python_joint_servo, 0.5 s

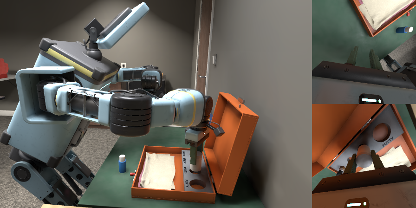R joints 120 40 -97 92 -90 83 -93, 556 -215 86, 1 0 -100, -56 -83 -1, 41. L joints 120 36 -92 131 88 -69 46, 359 46 122, -1 -33 -94, -75 -62 23, 34. Torso joints 375. Base. Camera 412 -912 476, -1 97 -25, 100 2 2
right.servo_j([2.102, 0.690, -1.690, 1.612, -1.567, 1.455, -1.628])
right.gripper.move(0.041)
left.servo_j([2.087, 0.632, -1.604, 2.282, 1.539, -1.206, 0.805])
left.gripper.move(0.034)
torso.move(0.375)
base.move(0.000, 0.000, 0.000)

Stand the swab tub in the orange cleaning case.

right.servo_j([2.074, 0.669, -1.698, 1.594, -1.586, 1.432, -1.619])
right.gripper.move(0.037)
